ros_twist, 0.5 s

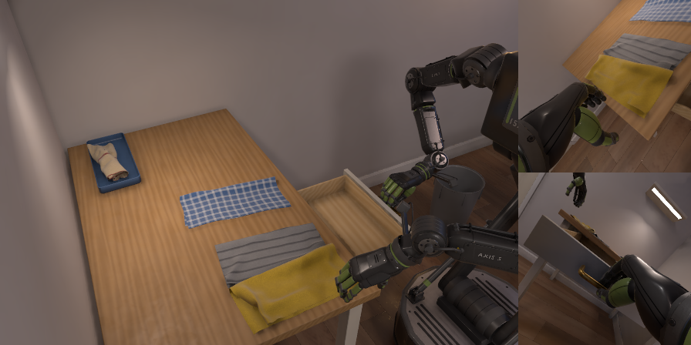R 262 -255 712, 62 5 -78, 78 9 62, 6, tips 16 37 124, 19 57 126, 4 57 125, -12 55 122, -27 52 110. L 621 56 857, -5 -9 -99, -91 42 1, 70, tips 15 -4 124, 21 -89 125, 4 -89 125, -13 -90 122, -28 -90 109. Base. Camera 1079 538 1672, -32 -73 -60, -90 42 -4

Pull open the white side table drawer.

right_twist: {linear: {x: -0.024, y: 0.000, z: 0.000}, angular: {x: 0.00, y: 0.00, z: 0.00}}
right_gripper: {position: 0.000}
right_thumb: {thumb_x: 0.000, thumb_y: 0.000, thumb_z: 0.000}
right_index: {index_x: 0.000, index_y: 0.000, index_z: 0.000}
right_middle: {middle_x: 0.000, middle_y: 0.000, middle_z: 0.000}
right_ring: {ring_x: 0.000, ring_y: 0.000, ring_z: 0.000}
right_little: {little_x: 0.000, little_y: 0.000, little_z: 0.000}
left_twist: {linear: {x: 0.000, y: 0.000, z: 0.000}, angular: {x: 0.00, y: 0.00, z: 0.00}}
left_gripper: {position: 0.070}
left_thumb: {thumb_x: 0.000, thumb_y: 0.000, thumb_z: 0.000}
left_index: {index_x: 0.000, index_y: 0.000, index_z: 0.000}
left_middle: {middle_x: 0.000, middle_y: 0.000, middle_z: 0.000}
left_ring: {ring_x: 0.000, ring_y: 0.000, ring_z: 0.000}
left_little: {little_x: 0.000, little_y: 0.000, little_z: 0.000}
cmd_vel: {linear: {x: 0.000, y: 0.000}, angular: {z: 0.000}}
